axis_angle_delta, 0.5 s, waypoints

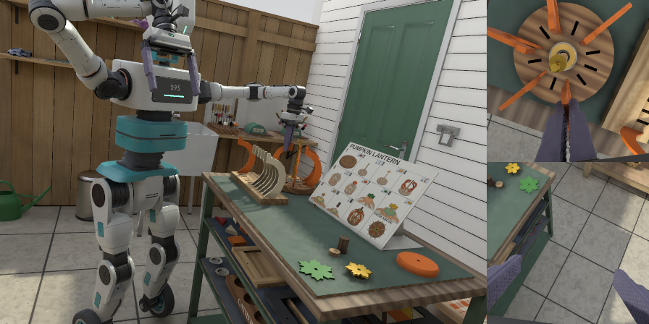R 441 -252 401, 49 -9 -87, -17 -99 0, 128. L 420 469 178, 0 1 -100, 1 -100 -1, 5. Base. Camera 1191 -903 459, -57 78 -24, 77 61 16

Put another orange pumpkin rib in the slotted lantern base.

right position: 0.0 0.0 0.0
left position: 0.0 0.0 -0.2; rotation: -0.59 0.76 -0.27 0.1; gripper: 1.6
base: 0.0 0.0 0.0
